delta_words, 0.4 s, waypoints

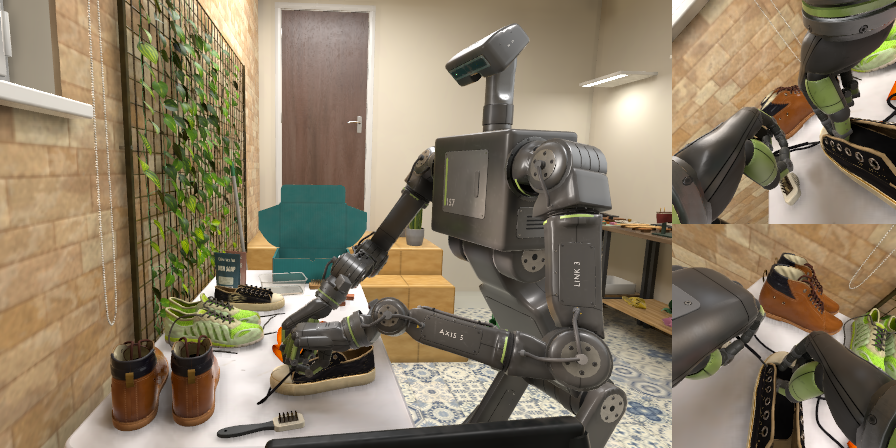R -70 411 831, 1 96 -27, -100 0 -5, 5, tips 15 32 125, 15 61 126, 6 43 74, -10 40 66, -22 39 60. L -77 390 753, -47 88 3, 88 47 -10, 0, tips 18 -39 107, 20 -52 109, 6 -45 63, -10 -43 56, -22 -42 51. Base. Camera 467, 0 13 99, 100 -2 0

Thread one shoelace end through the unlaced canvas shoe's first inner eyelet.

R right 0 open 1t500500500i500500500m500500500r500500500l500500501 L left 1 down 4 away 4 open 1t500492496i501507495m500500500r500500500l501501501 B500500500
